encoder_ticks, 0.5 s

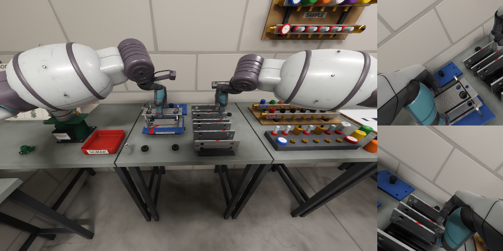R joints 136 51 -96 113 53 -68 69, 821 -173 920, 16 0 -99, 99 1 16, 26, tips 21 35 153, 30 81 154, 6 81 154. L joints 127 45 -80 113 60 -84 66, 774 110 937, 0 0 -100, -100 2 0, 53, tips 21 -20 153, 29 -93 155, 6 -93 154. Torso joints 268. Base. Head -1 37. Camera 269 -2 1230, 79 -2 -61, -2 -100 0
3595,2633,958,3329,2655,1271,2836,26,21,35,153,30,81,154,6,81,154,3497,2561,1136,3335,2735,1092,2800,53,21,-20,153,29,-93,155,6,-93,154,268,0,0,2048,2032,2474

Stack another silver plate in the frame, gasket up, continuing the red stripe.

3589,2635,950,3334,2637,1274,2852,22,21,37,153,30,78,154,6,78,154,3492,2561,1134,3335,2729,1095,2802,38,22,-38,151,30,-81,153,6,-87,153,269,0,0,2048,2031,2474
